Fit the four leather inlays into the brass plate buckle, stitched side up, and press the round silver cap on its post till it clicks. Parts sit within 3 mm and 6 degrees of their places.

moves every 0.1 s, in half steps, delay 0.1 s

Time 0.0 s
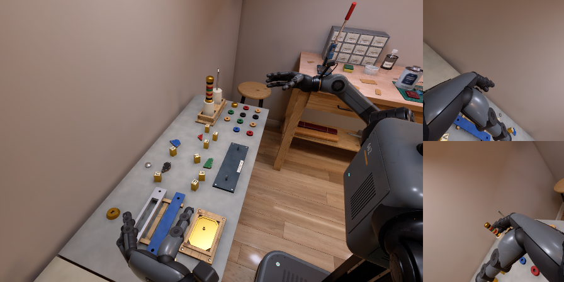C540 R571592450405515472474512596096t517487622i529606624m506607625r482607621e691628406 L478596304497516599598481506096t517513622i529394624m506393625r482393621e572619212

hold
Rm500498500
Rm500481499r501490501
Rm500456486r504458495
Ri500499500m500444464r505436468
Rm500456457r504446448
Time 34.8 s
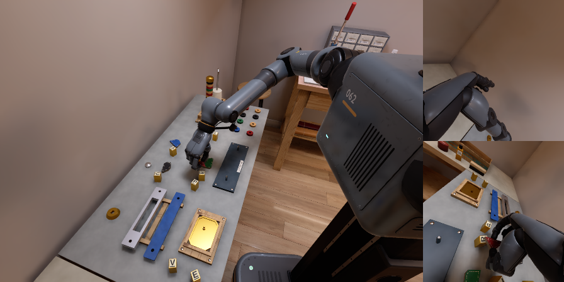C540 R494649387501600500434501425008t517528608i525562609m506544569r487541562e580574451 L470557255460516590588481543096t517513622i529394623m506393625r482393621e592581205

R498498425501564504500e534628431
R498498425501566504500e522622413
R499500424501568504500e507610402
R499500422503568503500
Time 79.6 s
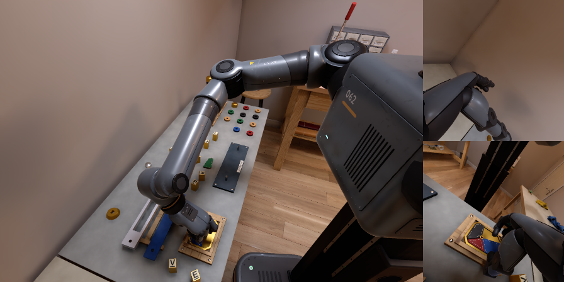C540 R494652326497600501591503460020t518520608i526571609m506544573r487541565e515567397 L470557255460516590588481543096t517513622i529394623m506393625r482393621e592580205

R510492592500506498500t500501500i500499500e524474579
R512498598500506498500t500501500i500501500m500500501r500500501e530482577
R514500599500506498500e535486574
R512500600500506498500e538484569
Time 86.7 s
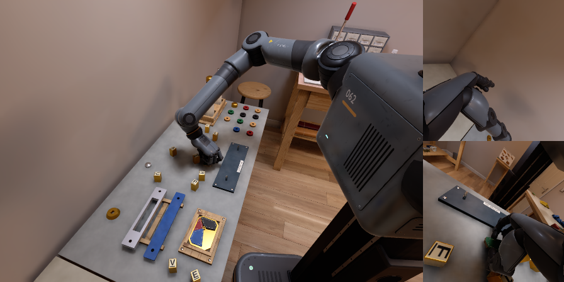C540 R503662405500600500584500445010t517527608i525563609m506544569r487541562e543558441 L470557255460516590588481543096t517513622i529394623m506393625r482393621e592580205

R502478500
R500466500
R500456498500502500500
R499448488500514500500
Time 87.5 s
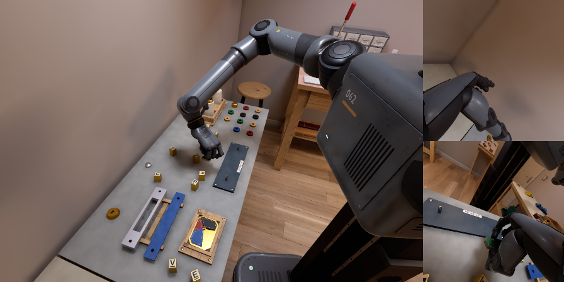C540 R503648398500600500565500424010t517527608i525563609m506544569r487541562e548550445 L470557255460516590589481543096t517513622i529394623m506393625r482393621e592580205

R501502438500568500500
R499502439500570502500
R499504441502570502500e516484507
R500504443502566502500e507482503
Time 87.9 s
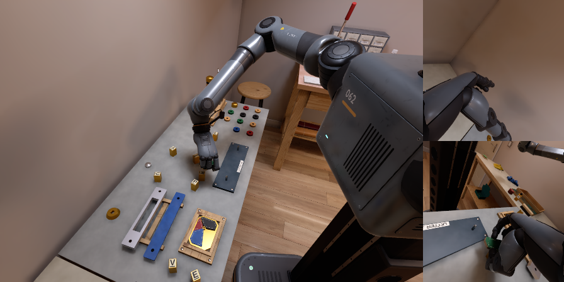C540 R503648385500600501518501402010t517527608i525563609m506544569r487541562e553548448 L470557255460516590589481543096t517513622i529394623m506393625r482393621e592580205

R498502447501560504500
R498500453499552504500
R500500461498544502500
R500500465500538502500
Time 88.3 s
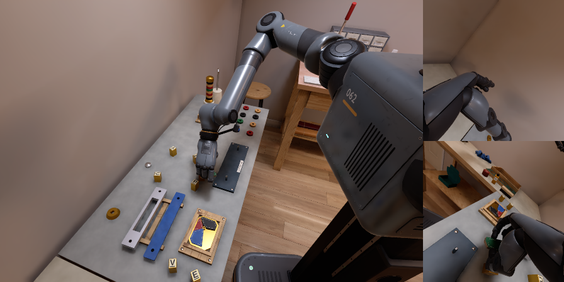C540 R503648374500600501476501403010t517527608i525563609m506544569r487541562e554545448 L470557255460516590588481543096t517513622i529394623m506393625r482393621e592580205

R502502465500536502500
R501502459498542502500e533570511
R498502455498548502500e534586507
R499500451501554504500e526592496
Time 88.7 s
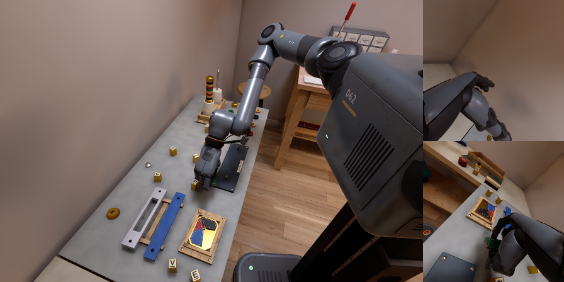C540 R503648365501600500448501415010t517527608i525563609m506544569r487541562e558553450 L470557255460516590588481543096t517513622i529394623m506393625r482393621e592580205

R498500445501562504500
R497500441501568504500
R496500437501570504500
R496498437501570504500
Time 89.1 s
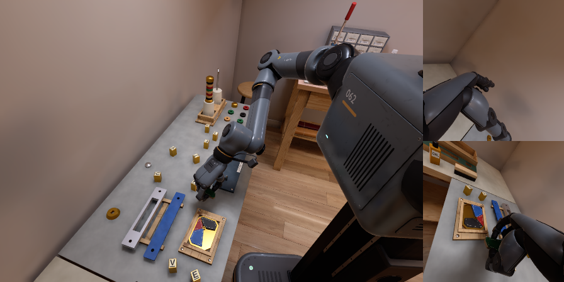C540 R503648353501600500414501449010t517527608i525563609m506544569r487541562e561574447 L470557255460516590588481543096t517513622i529394623m506393625r482393621e592580205

R496500437500570502500e474604420
R498500437500570502500e468598403
R500500436502570502500e471592390
R501502438502568502500e477582378
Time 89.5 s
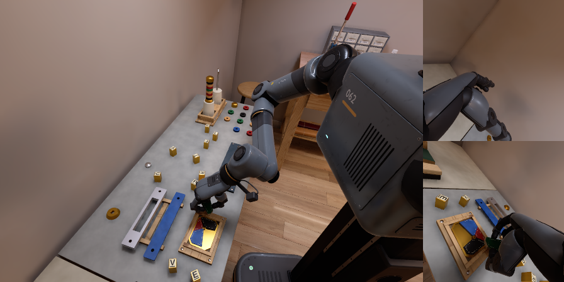C540 R502648340500600499400500500010t517527608i525563609m506544569r487541562e557597430 L470557255460516590588481543096t517513622i529394623m506393625r482393621e592580205

R501502438502564502500e483564379
R501506442502554502500e487546386
R501518449502536502500
R501528457500520500500
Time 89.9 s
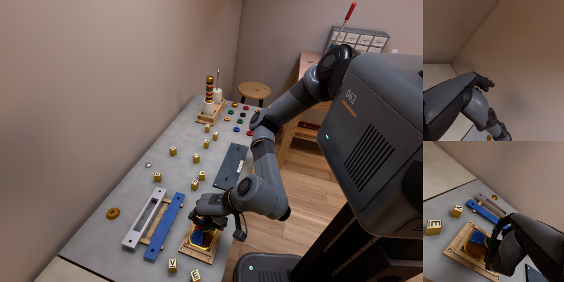C540 R502650327500600500410500543010t517527608i525563609m506544569r487541562e553612405 L470557255460516590588481543096t517513622i529394623m506393625r482393621e592580205

R499526469500508500500
R500520482
R500512492
R501506496
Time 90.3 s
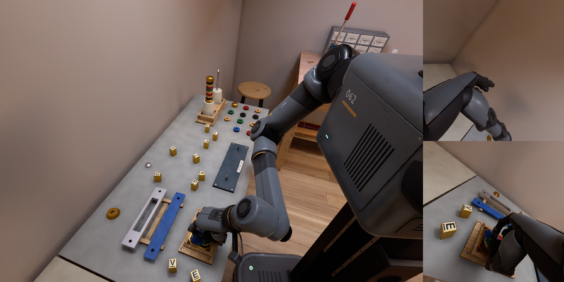C540 R502655321500600500413500549010t517527608i525563609m506544569r487541562e553614395 L470557255460516590588481543096t517513622i529394623m506393625r482393621e592580205

hold
hold
R500500500
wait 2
R500502500500500502500
R502504502499500504500
